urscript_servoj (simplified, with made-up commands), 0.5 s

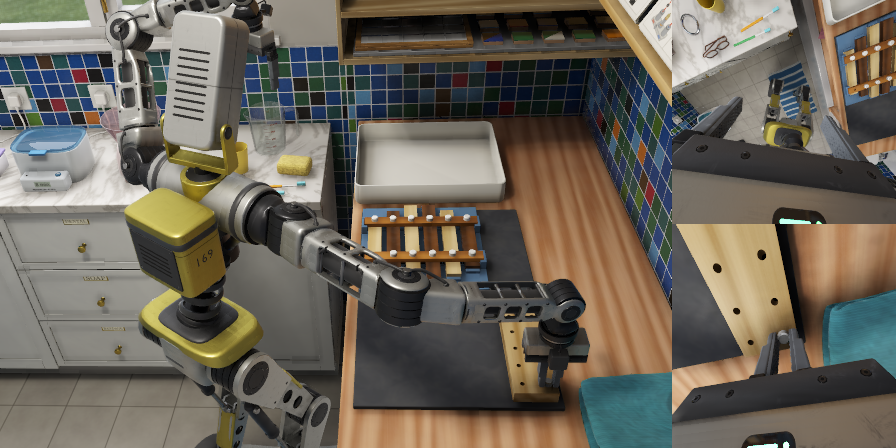R joints 73 104 -88 62 -80 79 -77, 200 -722 52, 0 0 -100, 57 -82 1, 15. L joints 156 26 -111 88 147 -105 58, 322 111 427, 0 0 -100, 0 -100 0, 110. Torso joints 404. Base. Camera -727 -1005 1132, 61 52 -60, 62 -78 -6
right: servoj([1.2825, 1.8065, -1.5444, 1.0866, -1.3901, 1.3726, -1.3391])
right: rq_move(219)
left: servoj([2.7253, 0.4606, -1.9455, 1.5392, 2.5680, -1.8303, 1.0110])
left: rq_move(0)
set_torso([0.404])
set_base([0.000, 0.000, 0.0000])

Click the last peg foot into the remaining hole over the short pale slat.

right: servoj([1.3407, 1.8237, -1.4738, 1.1033, -1.4621, 1.4786, -1.3248])
right: rq_move(255)
left: servoj([2.7259, 0.4605, -1.9452, 1.5376, 2.5684, -1.8318, 1.0106])
